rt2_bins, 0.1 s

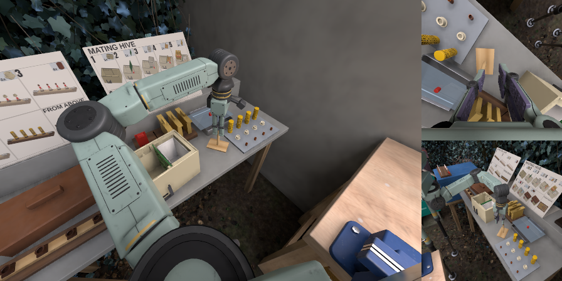R 666 -176 135, 0 0 -100, -85 53 0, 28. Base. Camera 233 -21 548, 66 -18 -73, -26 -96 0

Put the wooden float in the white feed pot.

0 133 127 128 128 127 125 196 128 128 128
